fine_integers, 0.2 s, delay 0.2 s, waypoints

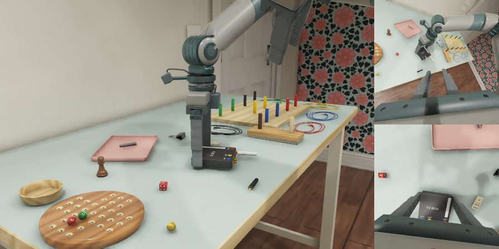R 459 -584 21, 0 0 -100, -49 -87 0, 99. L 405 -309 295, -25 -70 -67, -74 -31 60, 36. Camera 708 190 317, -26 -93 -26, -96 27 -2
45889,-58438,2097,-30358,8020,-41,9944,40492,-30949,29495,20409,-10807,1467,3640

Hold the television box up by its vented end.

44812,-56997,8072,-28870,10191,833,8024,40438,-30902,29511,20399,-10777,1450,3640
